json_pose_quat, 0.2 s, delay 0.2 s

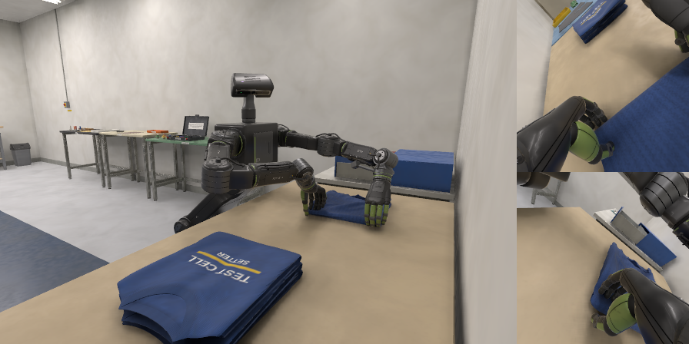R 369 -93 822, -2 13 -99, 0 99 13, 36, tips 15 21 124, 21 72 125, 4 72 125, -12 72 122, -27 75 109. L 596 -71 822, 0 13 -99, -1 99 13, 36, tips 15 -21 124, 21 -73 125, 4 -72 125, -13 -73 122, -28 -75 110. Base. Camera 797 -1117 1202, -53 82 -21, 84 54 0
{"right": {"position": [0.369, -0.093, 0.822], "rotation": [0.008, 0.002, -0.998, -0.063], "gripper": 0.036, "thumb": [0.015, 0.021, 0.124], "index": [0.021, 0.072, 0.125], "middle": [0.004, 0.072, 0.125], "ring": [-0.012, 0.072, 0.122], "little": [-0.027, 0.075, 0.109]}, "left": {"position": [0.596, -0.071, 0.822], "rotation": [0.001, 0.003, -0.998, -0.066], "gripper": 0.036, "thumb": [0.015, -0.021, 0.124], "index": [0.021, -0.073, 0.125], "middle": [0.004, -0.072, 0.125], "ring": [-0.013, -0.073, 0.122], "little": [-0.028, -0.075, 0.110]}, "base": [0.000, 0.000, 0.000]}

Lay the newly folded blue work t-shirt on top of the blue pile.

{"right": {"position": [0.369, -0.093, 0.818], "rotation": [0.007, 0.002, -0.998, -0.064], "gripper": 0.037, "thumb": [0.015, 0.021, 0.125], "index": [0.020, 0.072, 0.126]}, "left": {"position": [0.595, -0.071, 0.818], "middle": [0.004, -0.073, 0.125]}}
